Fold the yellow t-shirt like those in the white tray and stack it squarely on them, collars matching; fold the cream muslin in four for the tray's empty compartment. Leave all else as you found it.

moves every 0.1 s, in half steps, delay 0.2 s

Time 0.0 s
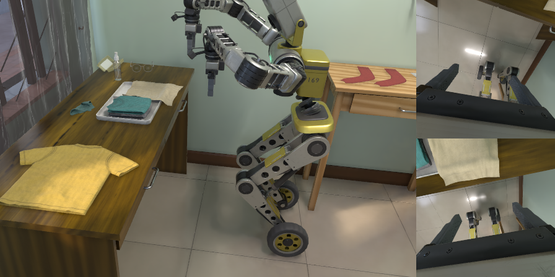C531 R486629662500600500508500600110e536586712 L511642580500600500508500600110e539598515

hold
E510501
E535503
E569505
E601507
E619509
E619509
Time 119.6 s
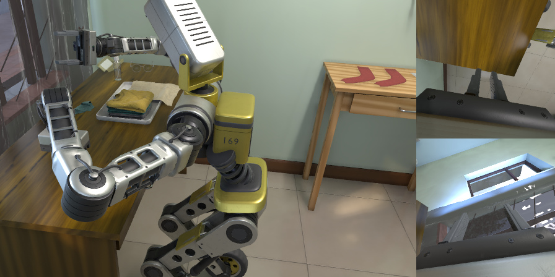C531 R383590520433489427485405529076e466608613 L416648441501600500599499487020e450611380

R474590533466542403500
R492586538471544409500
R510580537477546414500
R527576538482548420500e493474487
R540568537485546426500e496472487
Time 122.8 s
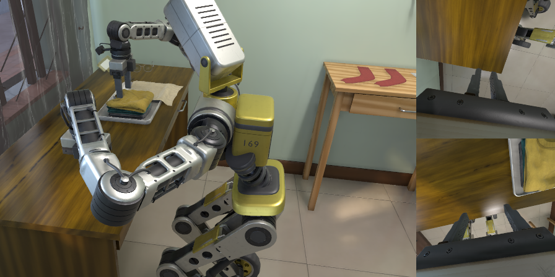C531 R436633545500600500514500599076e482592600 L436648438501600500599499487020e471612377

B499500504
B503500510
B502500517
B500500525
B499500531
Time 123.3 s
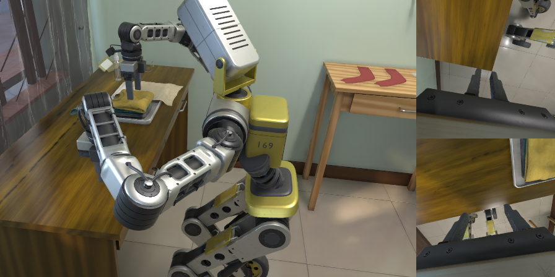C531 R440634543500600500513500599076e484592599 L441648436501600500599499488020e476612375

L502500499 B499500538
R499500498 B500500544
B500500550
B500500555
B500500560
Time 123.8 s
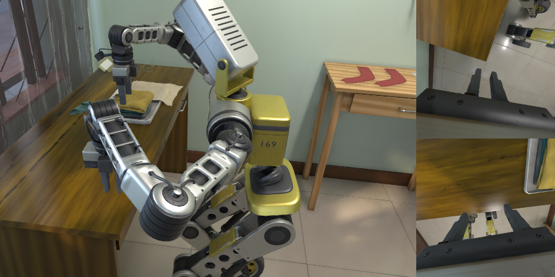C531 R434634531500600500501500600076e471592592 L449648425501600500600499500020e490612369

B500500565
B500500570
L502500499 B500500574
B500500577
R501500497 B500500580
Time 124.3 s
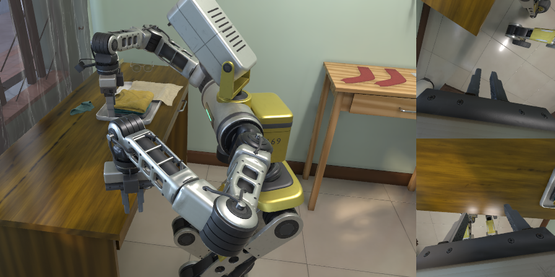C531 R428634507500600500478500598076e450592574 L466648407500600501597499523020e519612362

B500500583
B500500585
B500500586
B500500586
B500500586
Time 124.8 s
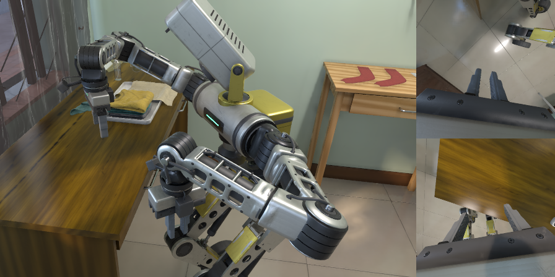C531 R429634471500600500447500585076e426592538 L498648389500600501584499554020e567612365

B500500586
B500500585
B500500583
B500500581
B500500579
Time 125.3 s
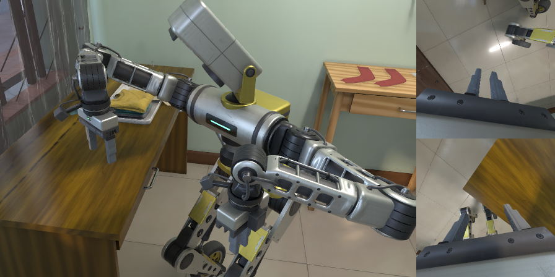C531 R441634438500600500423500564076e417592502 L531648383500600501563499577020e604612381

B500500576
B500500572
B500500567
B500500563
R499500502 B500500558
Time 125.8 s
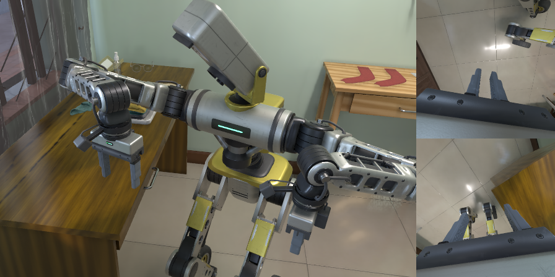C531 R457634416500600500410500543076e417592475 L559648386500600501542499591020e628612400

B500500552
B500500546
L498500499 B500500540
B500500534
R497500500 B500500527
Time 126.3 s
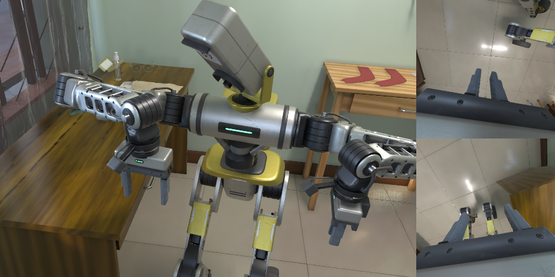C531 R474634402500600500403500523076e423592451 L580648393500600501522499598020e644612421

B500500521
B500500514
L499500499
B497500501
B491500500
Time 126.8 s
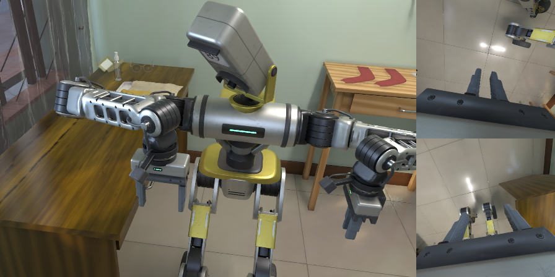C531 R483634397500600500401500514076e427592441 L589648397500600501513499599020e650612431

B482500500
B474500500
B466500500
B458500501
B451500501
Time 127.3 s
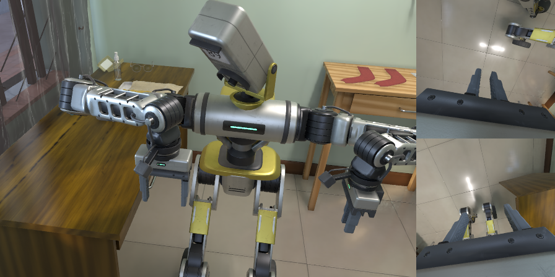C531 R484634405500600500401500514076e429592451 L591648406500600501512499599020e652612441

B445500500
B440500500
B436500500
B432500500
B430500500
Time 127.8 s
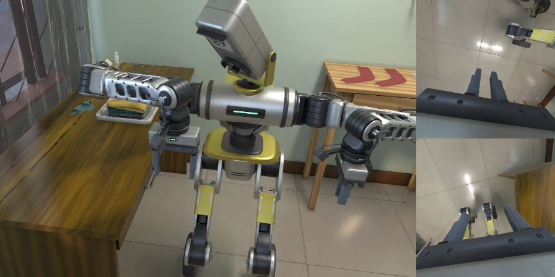C531 R488634433500600500401500513076e433592480 L595648434500600501512499599020e656612471

B428500500
B428500500
B428500500
B430500501
B432500501
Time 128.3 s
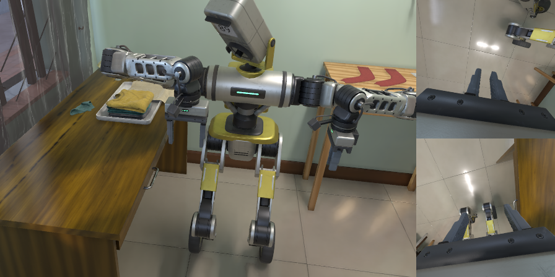C531 R493634467500600500401500513076e437592510 L599648467500600501512499599020e660612501

L500500500 B436500500
B441500500
B446500500
B452500500
B459500500
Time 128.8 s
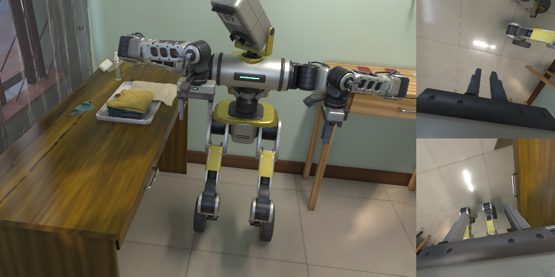C531 R498634504500600500401500513076e442592551 L604648505500600501512499599020e666612542

B467500500
B474500500
B483500500
B491500500
B498500499
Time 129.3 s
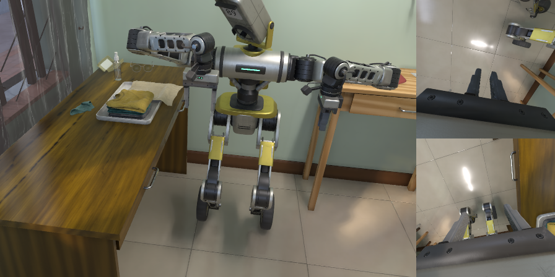C531 R500634523500600500401500513076e445592567 L607648524500600501512500599020e668612559

B500500494
B500500488
B500500481
B500500475
R499500501 B500500468
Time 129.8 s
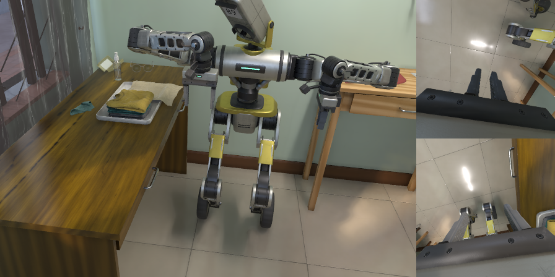C531 R499634525500600500401500515076e444592570 L605648524500600501514499599020e667612557

R499500501500502500500 B500500463
B500500457
L498500499 B499500452
B499500447
R499500502 B500500442
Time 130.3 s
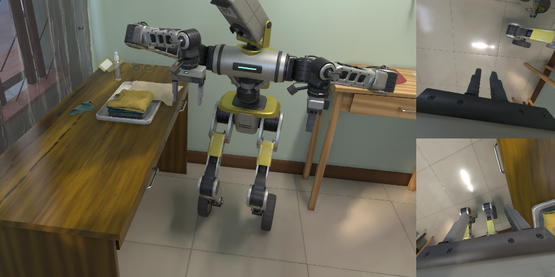C531 R486634533500600500404500530076e437592588 L592648518500600501528499596020e656612540

B500500437
B500500432
B500500429
B500500425
B500500422
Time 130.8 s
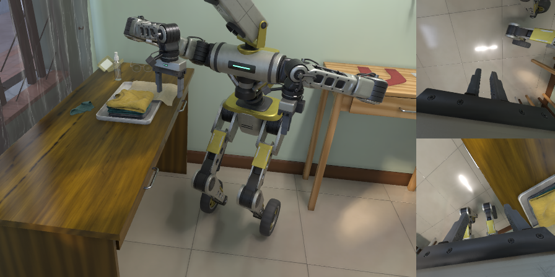C531 R468634551500600500414500551076e433592616 L567648511500600501549499587020e634612518

B500500420
B500500418
L498500500 B500500416
R500498502 B500500414
B500500413
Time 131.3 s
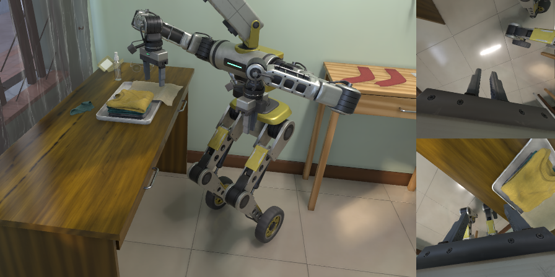C531 R453634575500600500430500571076e436592644 L539648511500600501570499572020e608612501

B500500412
R500500500 B500500413
B500500414
B500500415
B500500415
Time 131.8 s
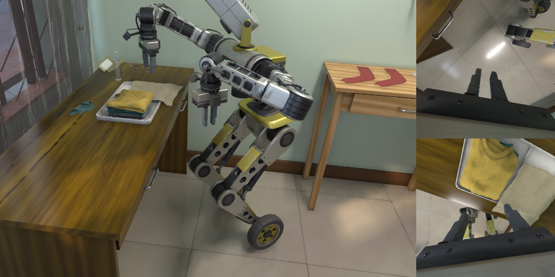C531 R444633613500600500459500591076e454592686 L502648523501600501590499543020e559612489

B500500417
B500500420
B500500423
B500500426
B500500429
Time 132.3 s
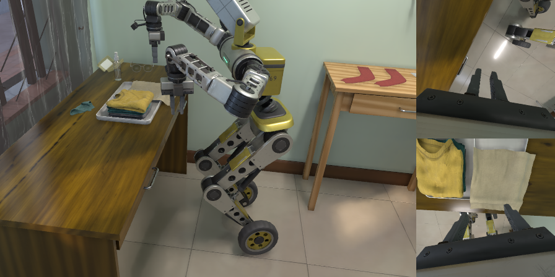C531 R448633646500600500489500599076e479592713 L475648543501600500599499513020e520612493

L502500499 B500500433
B500500438
R499500498 B500500443
B500500448
B500500453
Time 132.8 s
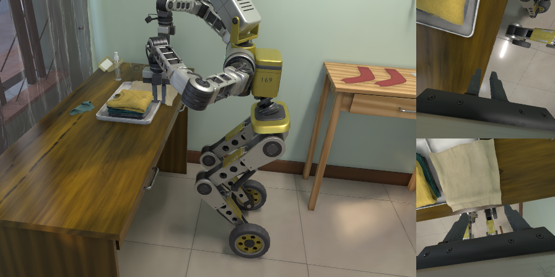C531 R458633671500600500514500599076e503592728 L459648564501600500599499488020e491612504

B500500458
B500500463
B500500469
L501500498 B500500476
R500500497 B500500483
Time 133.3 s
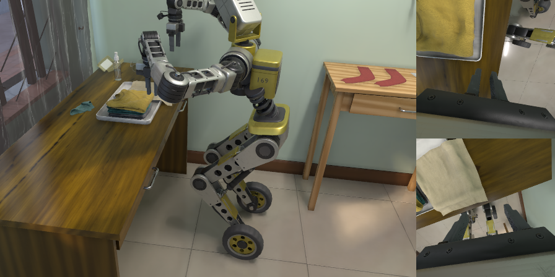C531 R467633685500600500529500596076e520592734 L451648580501600500596499473020e474612515

B500500489
B500500494
hold
hold
hold
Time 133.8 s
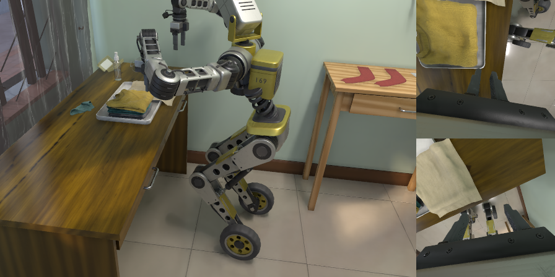C531 R470633689500600500534500594076e524592735 L449648584501600500595499468020e470612518

B507500500
B522500499
B537500499
B547500500
B548500500
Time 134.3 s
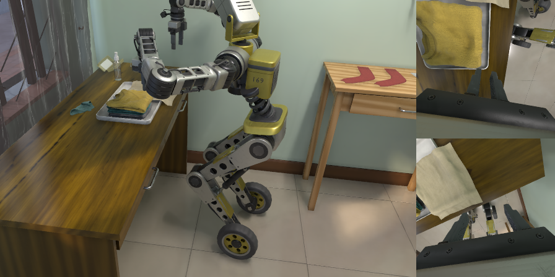C531 R465633691500600500534500594076e521592736 L444648586500600500595500468020e467612519

B540500500
B524500500
hold
hold
hold
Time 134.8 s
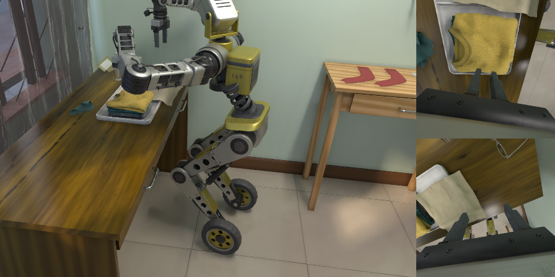C531 R446634697500600500534500594076e501592743 L425648593501600500595499468020e447612526

hold
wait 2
E507501
E529506
E561513
E594520
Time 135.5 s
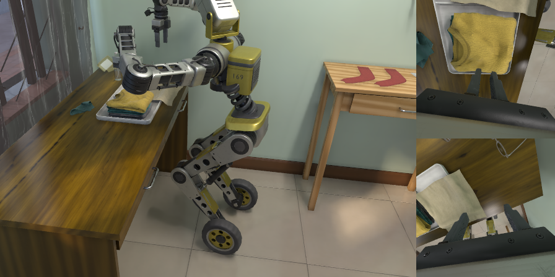C531 R447633697500600500534500594076e501592743 L426648593501600500595499468020e447612526

E617525
E623526
E611523
E581517
hold
